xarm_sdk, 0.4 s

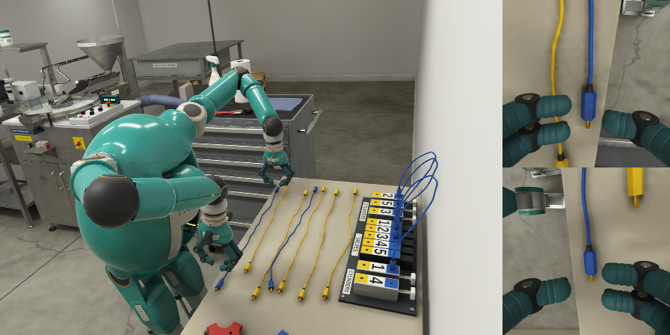R 311 -165 63, -7 -1 -100, 100 -1 -7, 23, tips 0 -20 129, 12 20 130, -12 19 130. L 299 361 32, 0 -1 -100, -100 -7 0, 23, tips 0 21 129, 12 -19 131, -12 -20 130. Base. Camera 762 -878 737, -37 82 -43, 92 37 -10
right.set_servo_cartesian([310.6, -165.1, 63.3, -175.8, 0.8, 89.7])
right.set_gripper_position(152)
right.move_thumb(0.0, -20.3, 129.4)
right.move_index(11.5, 19.7, 130.1)
right.move_middle(-11.5, 19.1, 130.4)
left.set_servo_cartesian([299.3, 361.4, 32.4, 179.9, -0.8, -86.0])
left.set_gripper_position(154)
left.move_thumb(0.0, 20.6, 129.3)
left.move_index(11.5, -19.1, 130.9)
left.move_middle(-11.5, -19.6, 130.4)
base.move(0.0, 0.0, 0.0)

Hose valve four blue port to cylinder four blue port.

right.set_servo_cartesian([310.6, -167.9, 23.6, -179.4, 4.0, 91.2])
right.set_gripper_position(155)
right.move_thumb(0.0, -21.0, 128.9)
right.move_index(11.5, 20.3, 130.0)
right.move_middle(-11.5, 19.8, 130.1)
left.set_servo_cartesian([299.1, 360.4, 8.8, 180.6, -0.8, -85.1])
left.set_gripper_position(155)
left.move_thumb(0.0, 21.1, 129.3)
left.move_index(11.5, -19.0, 131.0)
left.move_middle(-11.5, -19.3, 130.3)
base.move(0.0, 0.1, 0.0)
